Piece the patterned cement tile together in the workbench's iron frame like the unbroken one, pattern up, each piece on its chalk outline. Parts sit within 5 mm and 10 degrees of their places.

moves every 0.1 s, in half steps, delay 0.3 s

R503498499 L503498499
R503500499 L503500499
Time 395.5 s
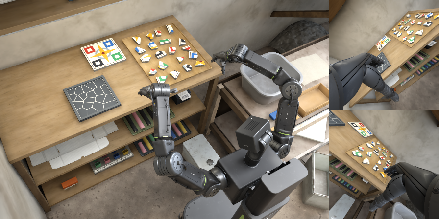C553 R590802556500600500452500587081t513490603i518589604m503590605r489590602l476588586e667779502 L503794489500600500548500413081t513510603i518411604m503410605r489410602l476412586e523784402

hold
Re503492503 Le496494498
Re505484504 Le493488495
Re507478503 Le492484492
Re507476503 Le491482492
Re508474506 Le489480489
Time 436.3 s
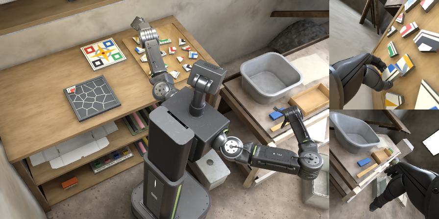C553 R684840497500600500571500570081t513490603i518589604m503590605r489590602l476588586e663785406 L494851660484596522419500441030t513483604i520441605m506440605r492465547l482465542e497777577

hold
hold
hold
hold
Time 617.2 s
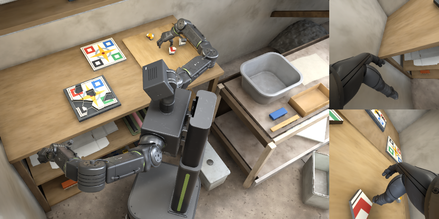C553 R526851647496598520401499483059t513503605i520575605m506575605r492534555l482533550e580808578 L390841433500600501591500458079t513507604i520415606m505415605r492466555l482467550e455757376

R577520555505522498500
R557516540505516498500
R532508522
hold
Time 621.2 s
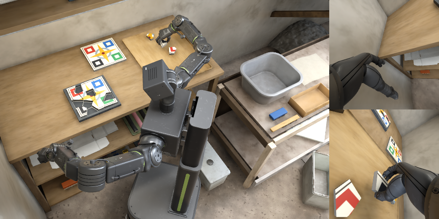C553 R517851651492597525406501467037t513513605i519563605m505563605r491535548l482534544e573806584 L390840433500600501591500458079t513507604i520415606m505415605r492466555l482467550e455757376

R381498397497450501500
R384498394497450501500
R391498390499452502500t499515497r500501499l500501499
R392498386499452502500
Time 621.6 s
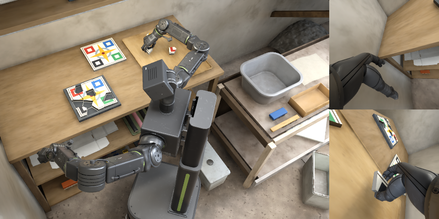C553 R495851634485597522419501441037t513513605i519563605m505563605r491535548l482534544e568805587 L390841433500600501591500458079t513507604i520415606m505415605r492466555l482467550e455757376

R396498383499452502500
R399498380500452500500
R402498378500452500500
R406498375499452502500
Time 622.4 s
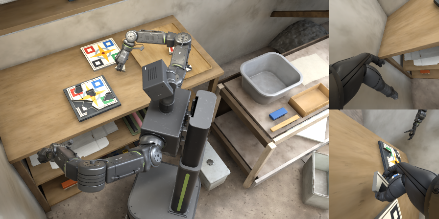C553 R456852592476597509467501406037t512513604i519563605m505563605r491535547l482535543e543801596 L390841433500600501591500458079t513507604i520415606m505415605r492466555l482467550e455757376

R427496362499452502500
R430498359499452502500e365490475
R434504359500452500500t502516497r500501500e365488464
R439508358500452500500e364496452
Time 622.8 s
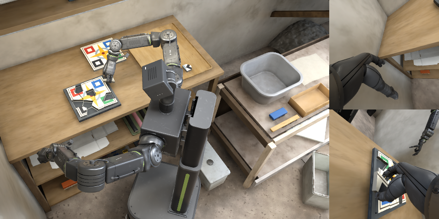C553 R441852569475597501497500400037t512513604i519563605m505563605r491535547l482535543e523798597 L390841433500600501591500458079t513507604i520415606m505415605r492466555l482467550e455757376

R446514366499456502500e374500444
R455516381497462501500
R468516408499470502500
R479510432499478502500
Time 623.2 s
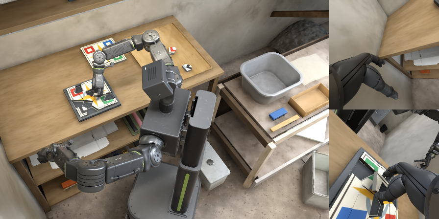C553 R429853543476597494527501404037t512513604i519563605m505563605r492536547l482535543e499796592 L390841433500600501591500458079t513507604i520415606m505415605r492466555l482467550e455757376

R490506463
R496502483
hold
hold
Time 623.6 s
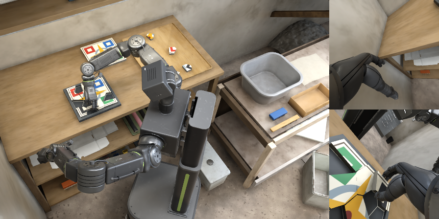C553 R422856525478597489546500411037t512513604i519563605m505563605r492536547l482535543e483798583 L390841433500600501591500458079t513507604i520415606m505415605r492466555l482467550e455758376

hold
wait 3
R504500500500498500500
R508504497503498499500
R508508497
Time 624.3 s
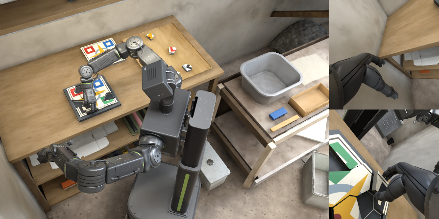C553 R422856522477597488548500412037t512513604i519563605m505563605r492536547l482535543e482798581 L390841433500600501591500458079t513507604i520415606m505415605r492466555l482467550e455758376

R505512498
R502512501
R499510502
R499510502
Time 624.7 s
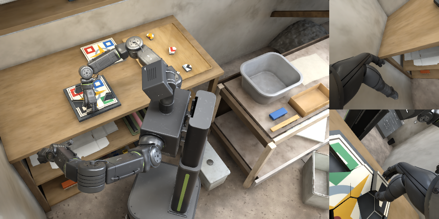C553 R423857522478597489548501412037t512513604i519563605m505563605r492536547l482535543e481798581 L390841433500600501591500458079t513507604i520415606m505415605r492466555l482467550e455758376

R500510500
hold
hold
R502502501
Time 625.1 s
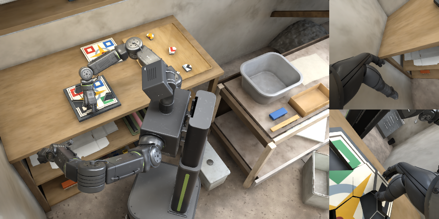C553 R422859522478597489548501412037t512513604i519563605m505563605r492536547l482535543e481800581 L390841433500600501591500458079t513507604i520415606m505415605r492466555l482467550e455758376

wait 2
Rt500508499i500496499m500496499
Rt500501500i501500500m500499500
Rt500499500i500501500m500501500
Rt500499500i500502500m500502500
Rt500499500i500503500m500503500
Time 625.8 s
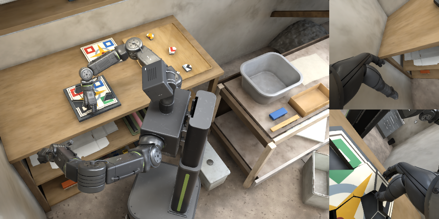C553 R422860522478597489548501412037t512513604i519563605m505563605r492536547l482535543e481800581 L390841433500600501591500458079t513507604i520415606m505415605r492466555l482467550e455758376

Rt500498500i500504500m500503500
R503500499t500492500i500512501m500508500r500499503l500498502
Rt500488500i501520500m500513500l500499502
Rt500486500i501523499m500516500r500498506l501498505
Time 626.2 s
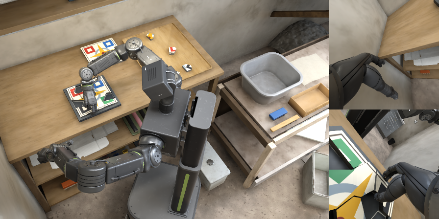C553 R422860522478597489548501412041t512510605i519563605m505565605r492536547l482535543e481800581 L390841433500600501591500458079t513507604i520415606m505415605r492466555l482467550e455758376

Ri501520497r500500504l501499503
Ri500504500r500500503
Ri500497501r500500502l500500501
Ri500494502l500500501
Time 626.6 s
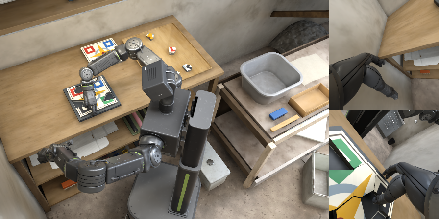C553 R422860522478597489548501412068t512499605i520582605m505578605r492535550l482534545e481800581 L390841433500600501591500458079t513507604i520415606m505415605r492466555l482467550e455758376

Rt501501500
R502496501r500500501l500500501
Ri500499500l500500501
R502490501l500500501
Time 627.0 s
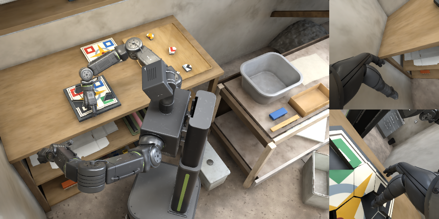C553 R422860522478597489548501412078t512494605i520585605m505584605r492534554l482533548e481800581 L390841433500600501591500458079t513507604i520415606m505415605r492466555l482467550e455758376

R503484499r500499501l500500501
R502476501e502486501
R505472504500502500500e502480501
R508472517500510500500
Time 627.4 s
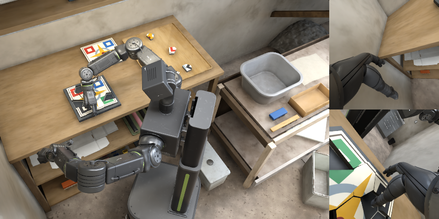C553 R422860522478597489548501412076t513495605i520584606m505584605r492534555l482533549e481800581 L390841433500600501591500458079t513507604i520415606m505415605r492466555l482467550e455758376

R516474533499520497500
R527478559499534497500
R537482586500550496500
R546488611500564496500e611494556
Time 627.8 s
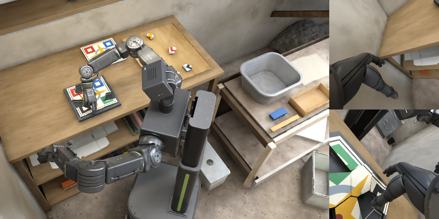C553 R423855523478597489547501411076t513495605i520584606m505584605r492533556l482533549e482797582 L390841433500600501591500458079t513507604i520415606m505415605r492466555l482467550e455758376

R554494628501576494500e632492552
R558498638501582494500
R562500640499584493500
R562498640499584493500
